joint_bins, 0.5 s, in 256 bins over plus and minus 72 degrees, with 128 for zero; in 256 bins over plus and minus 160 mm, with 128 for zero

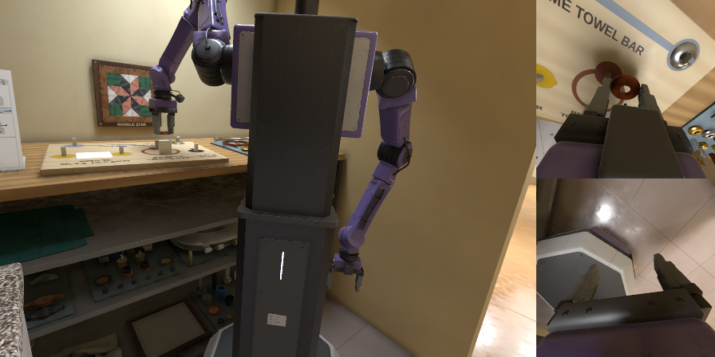R joints 39 23 39 64 -147 -26 118, 200 -240 421, 0 0 -100, 0 -100 0, 94. L joints 146 8 -48 118 46 -43 -4, 327 518 938, 1 0 -100, 85 -52 1, 51. Torso joints 757. Base. Camera -750 -1 1082, 96 8 -27, 10 -99 7

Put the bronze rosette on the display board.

128 128 128 128 128 128 128 255 130 135 126 130 122 135 111 110 128 128 128 128
